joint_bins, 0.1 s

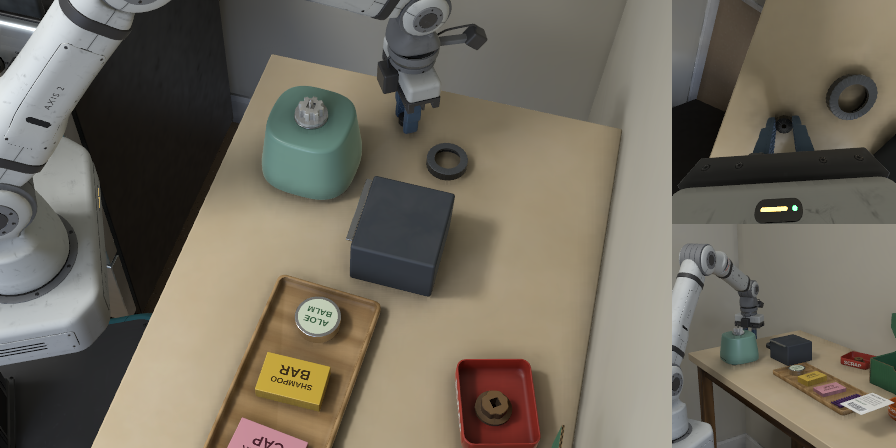R joints -6 32 88 0 60 1, 643 58 15, 0 0 -100, 9 -100 0, 23. Torso joints 385. Camera 347 -834 1077, 12 56 -82, 98 -20 0

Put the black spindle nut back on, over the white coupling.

128 126 126 128 132 116 1 128
